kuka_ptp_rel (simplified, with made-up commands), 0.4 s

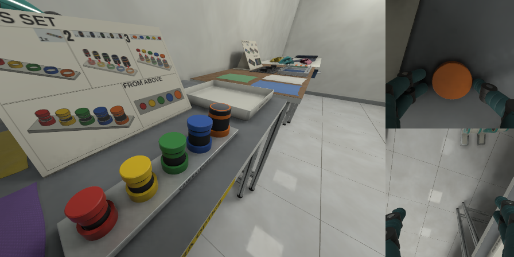R joints 82 83 -38 115 104 -108 -35, 412 -295 255, 1 0 -100, 0 100 0, 126, tips 0 -75 146, 12 74 147, -12 74 147. L joints 67 84 -66 73 -82 71 95, 490 535 16, 0 -1 -100, -2 100 -1, 67, tips 0 43 146, 12 -43 147, -12 -40 147. Torso joints 445. Base. Head 20 32. Camera 189 30 207, 80 29 -53, 34 -94 0

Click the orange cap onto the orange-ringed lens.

L: GRIP(44.5)
L: SET_thumb({thumb_x 0.0, thumb_y -5.7, thumb_z 0.0})
L: SET_index({index_x 0.0, index_y 3.2, index_z -0.4})
L: SET_middle({middle_x 0.0, middle_y 3.4, middle_z 0.0})
